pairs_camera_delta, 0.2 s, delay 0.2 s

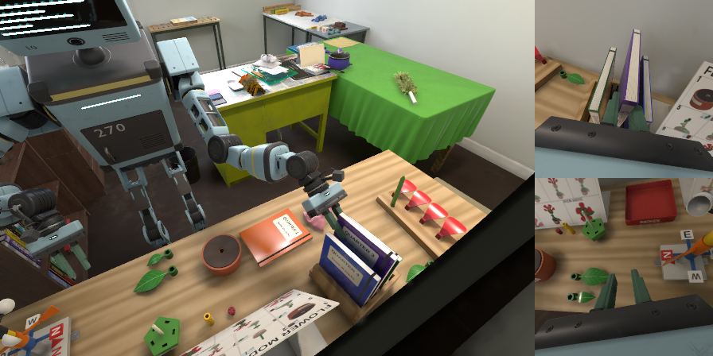R -513 248 674, 44 88 16, -77 46 -44, 26. L 204 140 658, 52 85 -13, -81 43 -40, 16. Base. Camera 796, -4 -72 -69

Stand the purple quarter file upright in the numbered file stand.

R: position x=+0 y=+0 z=+0 | L: position x=+5 y=+20 z=+11 rotation rx=-0.3 ry=+0.2 rz=-0.1 grip=-16 | base forward=+0 left=+0 turn_left=+0.0
